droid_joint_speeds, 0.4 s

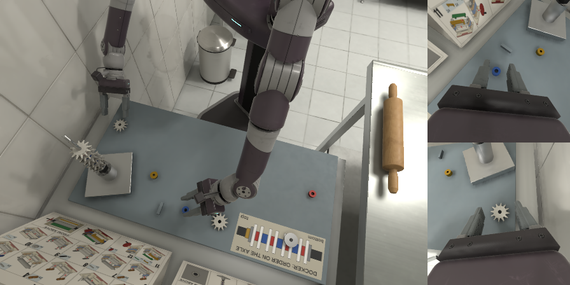R joints -1 57 73 18 99 32 45, 584 -63 77, 51 54 -67, 72 -69 0, 67. L joints 36 65 53 32 86 42 43, 565 372 79, 67 -33 -67, -45 -89 0, 39. Torso joints 817. Base. Camera 593 533 849, -26 -33 -91, -80 61 1

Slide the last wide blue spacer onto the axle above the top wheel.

[0.00, 0.01, 0.00, 0.00, 0.00, 0.00, 0.00, 0.29, -0.01, 0.03, -0.01, -0.04, -0.01, 0.00, 0.02, 0.58, 0.001, 0.000, 0.000, 0.000]
